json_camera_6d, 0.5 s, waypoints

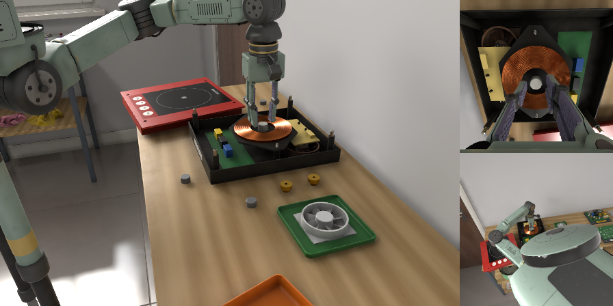R 78 -90 877, 3 87 49, -97 15 -20, 35. Base. Camera 441, -3 -87 -50
{"arm": {"position": [0.078, -0.090, 0.877], "rotation": [0.250, 0.471, -0.846, -0.968, 0.151, -0.202], "gripper": 0.035}, "base": [0.000, 0.000, 0.000]}

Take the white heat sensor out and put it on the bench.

{"arm": {"position": [0.078, -0.082, 0.882], "rotation": [0.251, 0.470, -0.846, -0.967, 0.152, -0.203], "gripper": 0.032}, "base": [0.000, 0.000, 0.000]}
